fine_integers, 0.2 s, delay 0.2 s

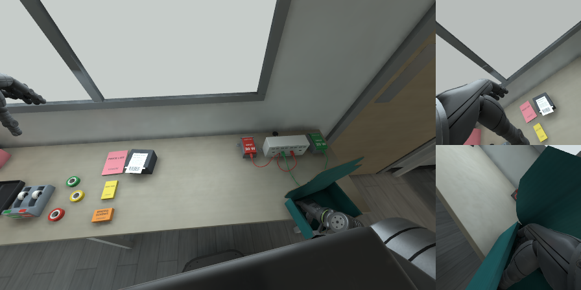R 244 -401 47, -1 0 -100, 99 13 -1, 61, tips 13 -11 103, 13 89 104, 5 36 62, -8 34 55, -18 33 50. L 466 325 540, 0 0 -100, -100 0 0, 81, tips 13 10 103, 18 -89 104, 3 -90 105, -11 -90 102, -24 -88 86. Base. Head -12 52. Camera 124 -15 772, 60 -13 -79, -21 -98 0
24397,-40093,4732,-20727,-23585,110,6052,1290,-1054,10321,1252,8896,10380,525,3620,6240,-796,3382,5524,-1771,3303,4983,46601,32523,53998,22205,-22202,-18,8060,1267,1036,10330,1772,-8905,10425,336,-8955,10524,-1053,-9011,10210,-2366,-8788,8573,0,0,0,-2077,9084

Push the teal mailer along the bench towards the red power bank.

27000,-33464,4747,-21435,-22914,11,5993,1277,-989,10353,1293,8824,10352,525,3621,6250,-806,3411,5450,-1752,3304,4935,46610,32565,53979,22195,-22194,-21,8060,1267,1036,10330,1772,-8905,10425,336,-8955,10525,-1053,-9011,10210,-2366,-8789,8573,-1,1,0,-2101,9087
